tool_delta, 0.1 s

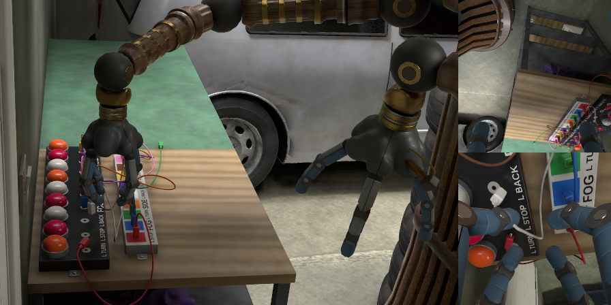R -191 764 1393, 2 100 -7, 73 -6 -68, 51, tips 0 -37 178, 34 0 179, 0 34 179, -34 0 178. L 285 563 1050, -9 98 19, -35 15 -93, 195, tips 0 110 179, 110 0 179, 0 -110 179, -110 0 179. Base. Camera 885, 4 42 91, 100 -10 0

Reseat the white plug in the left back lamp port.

R492504483503500501492t500506498i501500500m500500500r500500500 L503498499500500500500
